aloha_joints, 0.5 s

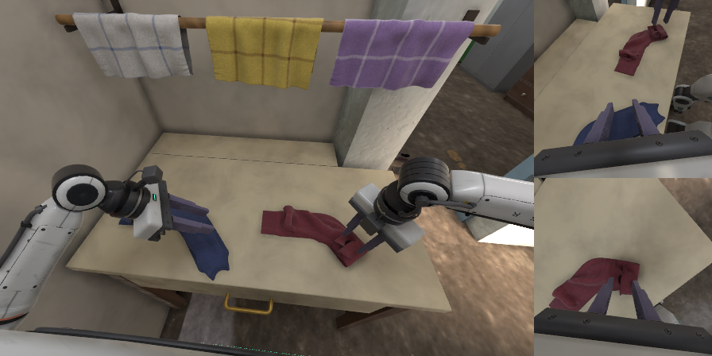R joints 78 54 -95 121 -107 76 122, 390 -196 844, 8 6 -100, -79 -61 -10, 41. L joints 1 38 -1 129 64 -89 -28, 389 192 878, 28 -50 -82, -87 -49 0, 44. Torso joints 371. Base. Head 6 49. Camera 148 8 1337, 66 7 -75, 10 -100 0
[0.015, 0.670, -0.020, 2.259, 1.114, -1.561, -0.483, 0.34, 1.364, 0.939, -1.663, 2.115, -1.865, 1.333, 2.129, 0.32, 0.371, 0.000, 0.000, 0.000, 0.099, 0.850]

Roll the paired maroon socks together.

[0.015, 0.670, -0.021, 2.259, 1.112, -1.561, -0.481, 0.34, 1.268, 1.231, -1.671, 2.350, -2.100, 1.082, 2.141, 0.35, 0.371, 0.000, 0.000, 0.000, 0.099, 0.849]
